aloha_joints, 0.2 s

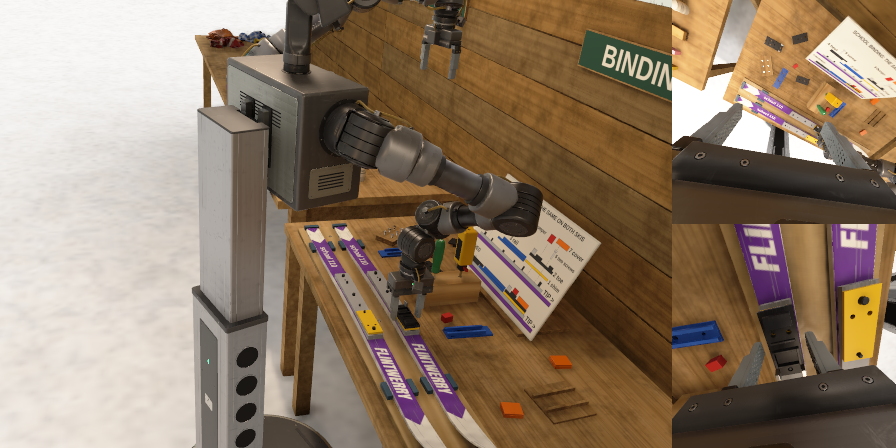R joints 68 34 -123 126 -61 -41 -75, 276 -242 887, 0 0 -100, -95 31 0, 58. L joints 134 -12 -147 48 -81 74 131, 600 105 1430, 0 0 -100, 0 -100 0, 110. Torso joints 915. Base. Camera -748 -1282 1836, 54 72 -44, 82 -56 8
[2.347, -0.206, -2.562, 0.836, -1.421, 1.293, 2.280, 1.00, 1.183, 0.589, -2.155, 2.201, -1.062, -0.718, -1.309, 0.53, 0.915, 0.000, 0.000, 0.000]

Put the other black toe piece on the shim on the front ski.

[2.347, -0.204, -2.559, 0.837, -1.423, 1.291, 2.279, 1.00, 1.214, 0.584, -2.156, 2.242, -1.096, -0.708, -1.254, 0.53, 0.915, 0.000, 0.000, 0.000]
